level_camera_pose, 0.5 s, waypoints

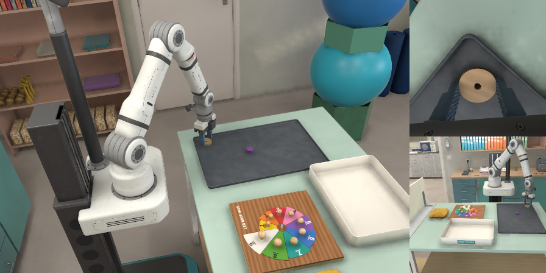R -55 985 1316, 0 100 0, 53 0 85, 47. Base. Camera 1005, -4 59 81, 100 6 0
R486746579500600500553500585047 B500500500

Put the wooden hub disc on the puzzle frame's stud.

R489734574500600500553500585037
